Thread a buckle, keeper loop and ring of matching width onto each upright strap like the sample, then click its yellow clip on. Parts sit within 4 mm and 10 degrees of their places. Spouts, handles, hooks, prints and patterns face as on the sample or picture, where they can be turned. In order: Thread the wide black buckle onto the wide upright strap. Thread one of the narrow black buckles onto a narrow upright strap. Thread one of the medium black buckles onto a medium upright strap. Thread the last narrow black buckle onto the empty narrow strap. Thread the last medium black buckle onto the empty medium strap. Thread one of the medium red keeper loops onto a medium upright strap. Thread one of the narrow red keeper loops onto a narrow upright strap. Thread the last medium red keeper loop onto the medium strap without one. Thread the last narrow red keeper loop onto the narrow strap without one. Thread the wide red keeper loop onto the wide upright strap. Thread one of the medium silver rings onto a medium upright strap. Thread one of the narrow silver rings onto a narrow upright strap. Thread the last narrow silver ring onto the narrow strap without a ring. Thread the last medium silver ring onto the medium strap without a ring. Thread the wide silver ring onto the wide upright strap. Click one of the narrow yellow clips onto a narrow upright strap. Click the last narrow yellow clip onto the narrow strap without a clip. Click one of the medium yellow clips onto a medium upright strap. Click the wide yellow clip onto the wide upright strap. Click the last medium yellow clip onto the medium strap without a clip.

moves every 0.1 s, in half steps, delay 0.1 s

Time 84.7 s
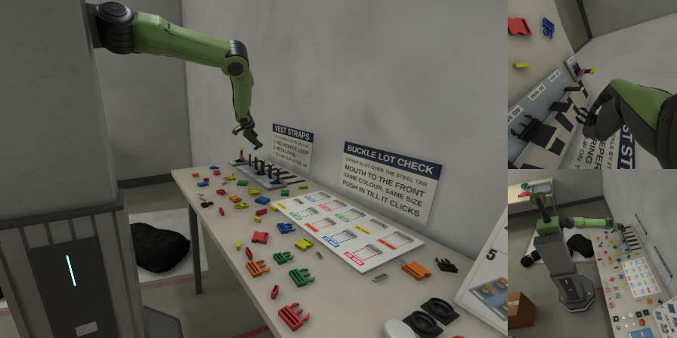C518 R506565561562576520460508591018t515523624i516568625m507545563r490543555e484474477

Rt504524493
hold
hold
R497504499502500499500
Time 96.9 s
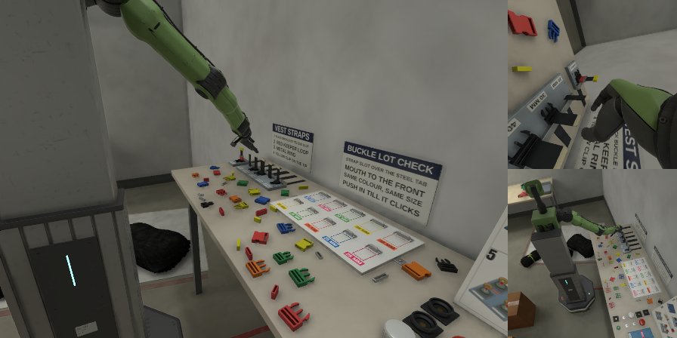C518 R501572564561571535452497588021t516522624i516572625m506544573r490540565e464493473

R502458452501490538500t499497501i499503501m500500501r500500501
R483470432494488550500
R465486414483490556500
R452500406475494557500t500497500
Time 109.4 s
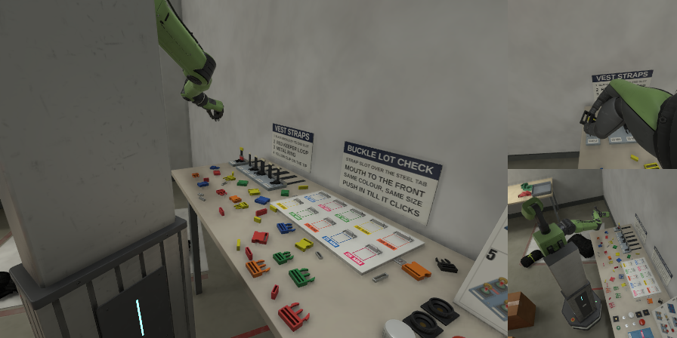C518 R451534577498578563598490515010t515529624i515564625m506545563r490542556e455481477

R421522401464546505500
R421512406466536504500
R426504416468528503500
R440500434472520503500
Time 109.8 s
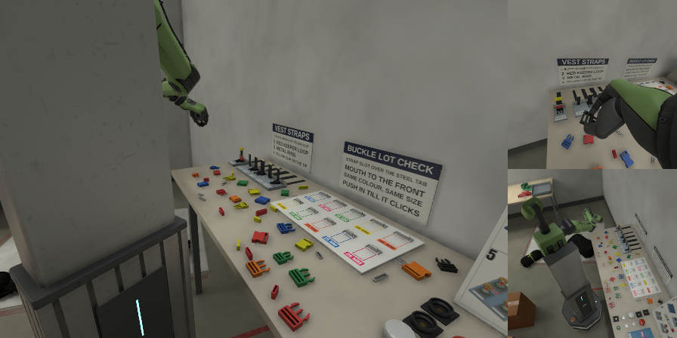C518 R435538556513591540599493484010t515529624i515564625m506545563r490542556e441489477

R456498453480512501500
R474498471487506502500
R488500486
hold
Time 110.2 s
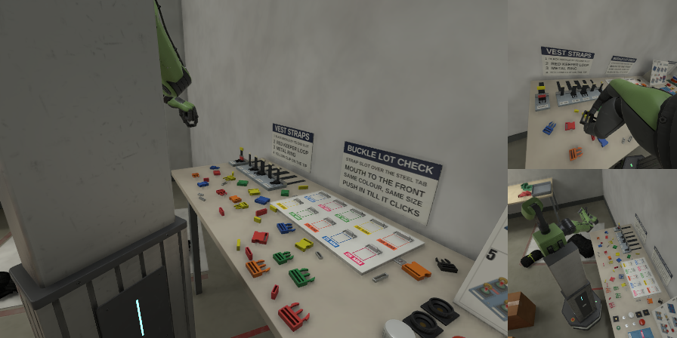C518 R427538547515595527597492477010t515529624i515564625m506545563r490542556e433491476

R500500500500500500500
Rt504523493r500501499
B502500498
B508500492
B516500485
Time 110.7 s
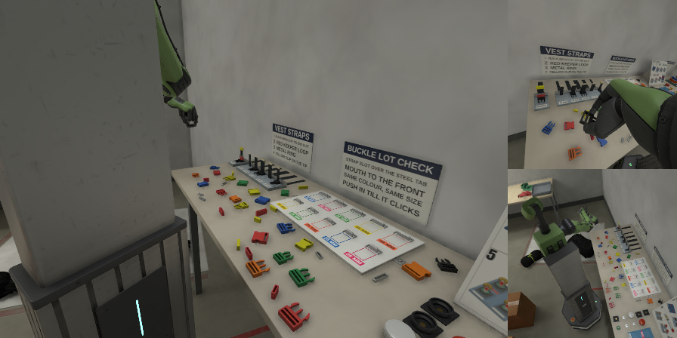C518 R427538547515595527597492476010t516529624i515564625m506545563r490543555e433491476

B525500481
B533500477
R497502504 B540500470
B547499462
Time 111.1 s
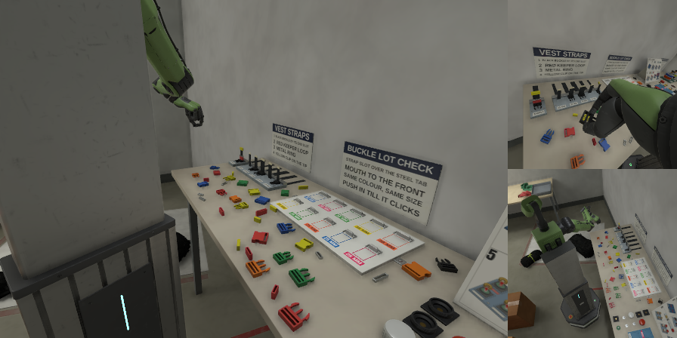C518 R434538551517595526595492469010t517529625i515564625m506545563r490543555e433491481

B553499454
Rt501523492 B558498449
B562498444
B565498440
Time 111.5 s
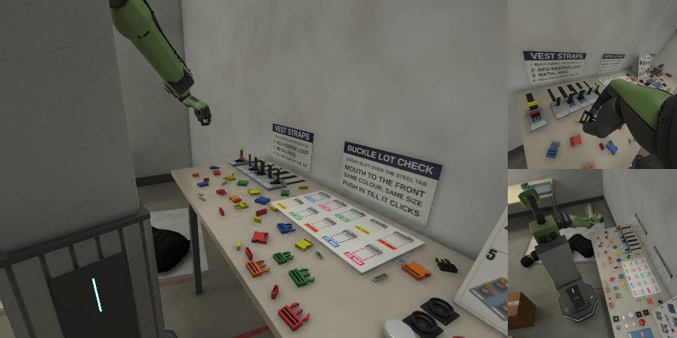C518 R443538561521595523589492455010t517529625i515564625m506545563r490543555e432491491

B567497436
B568497434
B568497434
R503502501 B567497435
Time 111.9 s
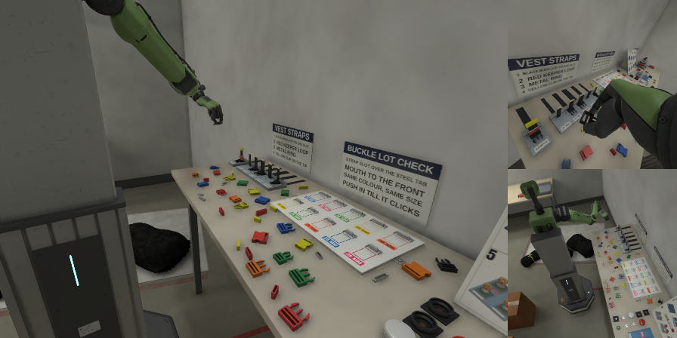C518 R457538571525595519579492439010t516529624i515564625m506545563r490543555e433491505

B565496435
R502500499 B561497439
B557497445
B552498450
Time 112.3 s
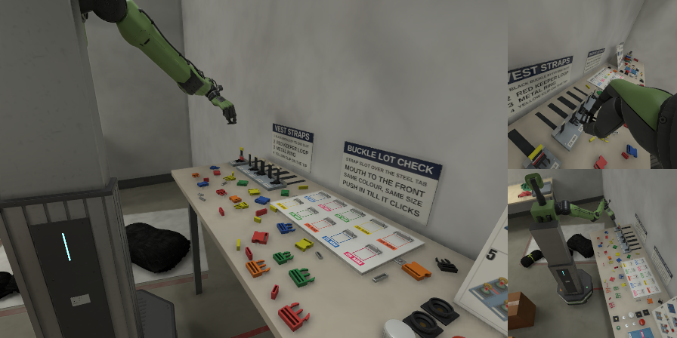C518 R474539577528595513565492424010t516529624i515564625m506545563r490543555e438491517

B546498455
R499498498 B540498462
B533499468
B524499478
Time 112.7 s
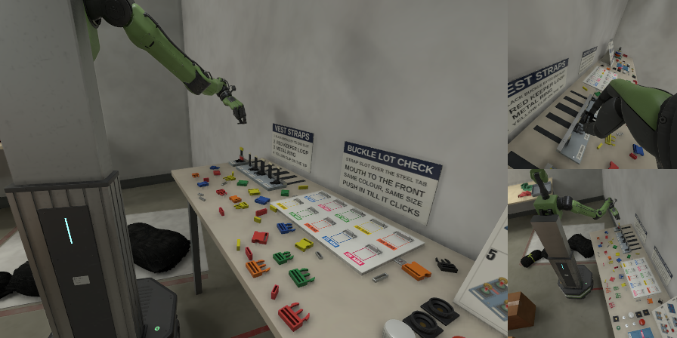C518 R487539580530595509554492416010t516529624i515564625m506545563r490543555e442491525

R498498496 B515499485
R496498497 B507499492
hold
hold
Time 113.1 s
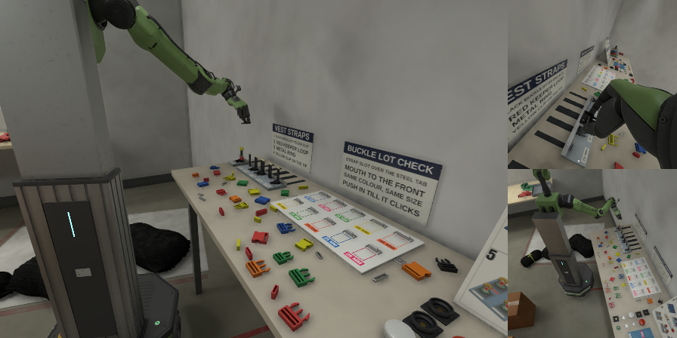C518 R490539581530595508550492414010t516529624i515564625m506545563r490543555e443491528

hold
hold
hold
hold
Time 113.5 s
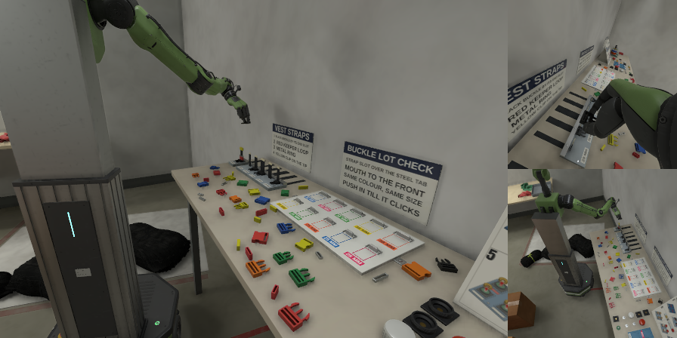C518 R491538580530595508550492414010t516529624i515564625m506545563r490543555e444491528

R499498498
hold
Rt501523492
B500500500
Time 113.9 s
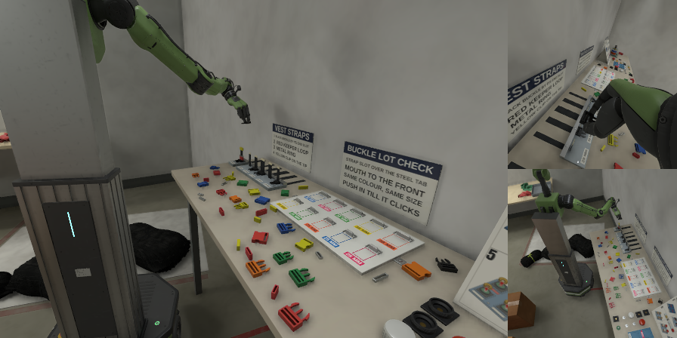C518 R491538580530595508549492413010t516529624i515564625m506545563r490543555e444491528

R500504500
R500516500e500516500
R498530501e500532500
R498540501e500542500
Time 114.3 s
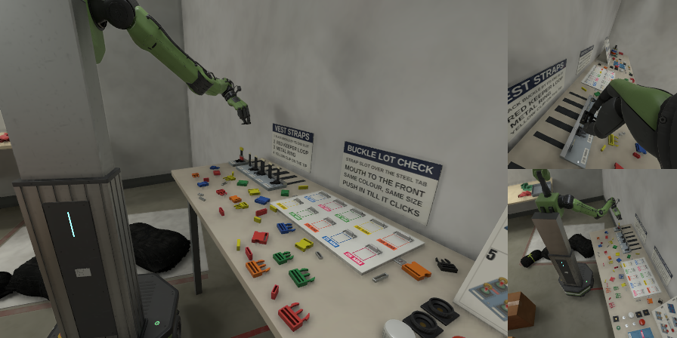C518 R491540580530595508549492413010t515529624i515564625m506545563r490543555e444492528

R501548502e498544501
R500556500e497546499
R498548501e498544501
R498544501e500544500
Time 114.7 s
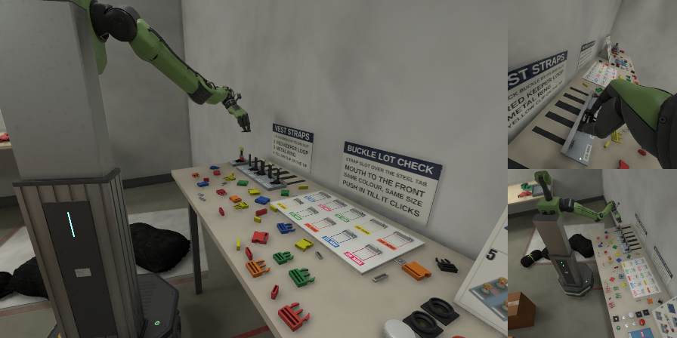C518 R491551580530595508550492413010t515529624i515564625m506545563r490543555e443502528

R500544500e500542500
R500544500e500544500
R500542500e500542500
R498542501e500542500
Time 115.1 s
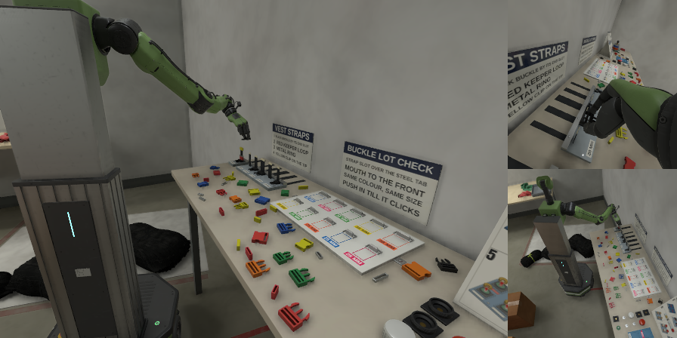C518 R491561580530595508549492413010t515529624i515564625m506545563r490543555e443512528

R498544501e500544500
R500540500e500542500
R500528500e503538501
R500512500e503522501
